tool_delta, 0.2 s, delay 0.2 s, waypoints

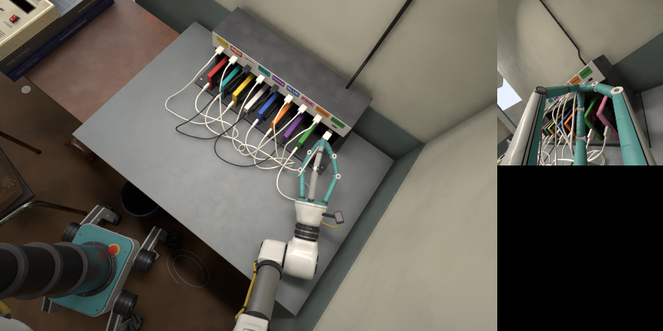R 244 694 286, 18 -23 96, 39 91 14, 0, tips 0 -6 200, 3 1 197, -5 5 200. Base. Camera 841, 8 95 31, 100 -8 0

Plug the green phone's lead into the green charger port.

R503503507501499501500t500507498i496498499m510492496 B500500500
